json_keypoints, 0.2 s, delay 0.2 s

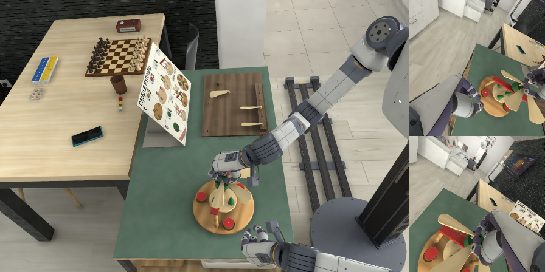R 641 -149 203, 13 -4 -99, 81 -58 14, 0, tips 18 38 106, 19 54 108, 7 45 64, -10 42 57, -22 41 52. L 621 38 194, -28 -77 -57, -91 3 41, 0, tips 15 -37 124, 16 -57 126, 6 -44 74, -10 -40 66, -22 -39 59. Base. Camera 810 367 1084, -16 -62 -77, -94 34 -9
{"right": {"points": [624.5, -143.2, 321.5, 632.5, -142.9, 201.3, 648.6, -154.4, 204.0], "thumb": [17.8, 37.5, 105.8], "index": [18.8, 54.2, 108.0], "middle": [6.8, 44.7, 64.4], "ring": [-9.7, 42.1, 57.4], "little": [-21.7, 41.2, 51.9]}, "left": {"points": [654.8, 130.2, 262.3, 611.7, 38.0, 197.9, 629.9, 37.4, 189.7], "thumb": [15.2, -36.6, 124.5], "index": [16.2, -57.4, 125.8], "middle": [6.0, -43.6, 73.8], "ring": [-9.8, -40.2, 65.9], "little": [-21.6, -38.8, 59.4]}, "base": [0.0, 0.0, 0.000]}

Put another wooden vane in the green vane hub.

{"right": {"points": [618.9, -148.5, 321.2, 626.6, -145.4, 201.0, 645.2, -152.2, 203.7], "thumb": [18.8, 38.6, 105.8], "index": [19.3, 51.3, 106.1], "middle": [6.8, 43.7, 67.5], "ring": [-9.7, 42.1, 59.4], "little": [-20.7, 40.2, 53.9]}, "left": {"points": [654.8, 129.7, 262.4, 611.7, 37.6, 197.9, 629.9, 37.0, 189.8], "thumb": [15.1, -36.7, 124.5], "index": [16.0, -57.0, 125.7], "middle": [5.8, -43.4, 73.4], "ring": [-9.9, -40.2, 65.4], "little": [-21.4, -38.7, 59.3]}}
